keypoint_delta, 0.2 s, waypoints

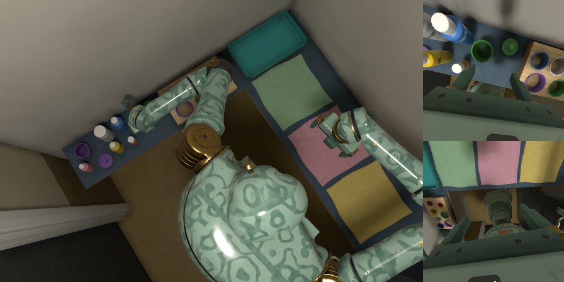R 358 1060 173, 0 100 0, 68 0 -73, 110. L -243 1354 292, -13 98 17, 82 1 57, 77. Base. Camera 1472, 1 99 16, 100 -1 0

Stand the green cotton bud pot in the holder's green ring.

R500501500 L458514514482501503511502483
